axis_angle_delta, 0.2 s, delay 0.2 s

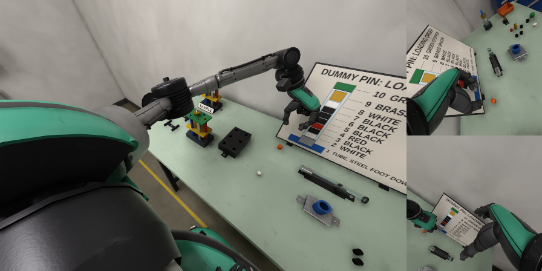R 564 -88 1314, 0 0 -100, 100 0 0, 96, tips 15 -12 123, 21 106 124, 4 106 125, -13 107 122, -28 104 102. L 572 35 997, 0 0 -100, -19 98 0, 32, tips 16 -23 124, 24 -70 126, 7 -70 126, -10 -41 66, -22 -39 60. Base. Head 39 43. Camera 101 51 1337, 51 46 -73, 62 -78 -5

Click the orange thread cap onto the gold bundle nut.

right position: 0.0 0.0 0.0
left position: 0.0 0.1 -7.9; rotation: -0.46 -0.78 0.42 0.4; gripper: 3.2; thumb: 0.0 0.0 0.0; index: 0.0 0.0 0.0; ring: 0.0 0.0 -0.1; little: 0.0 0.0 0.0
base: 0.0 0.0 0.0
